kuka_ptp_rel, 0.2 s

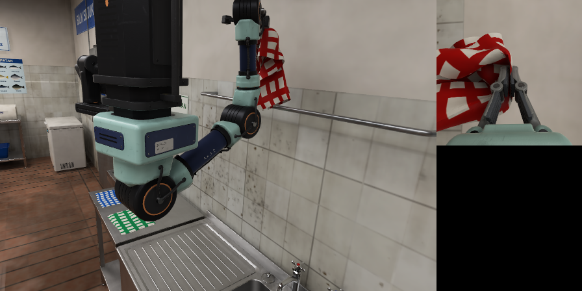R joints 102 107 80 30 -98 94, 5 -539 1135, 31 -95 -4, 0 -4 100, 2. Torso joints 551. Base. Camera -474 398 985, 54 -80 -27, -82 -57 4

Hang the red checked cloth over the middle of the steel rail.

PTP_REL {A1 0.95, A2 4.71, A3 -14.75, A4 0.82, A5 7.76, A6 -4.16}
GRIP(4.9)
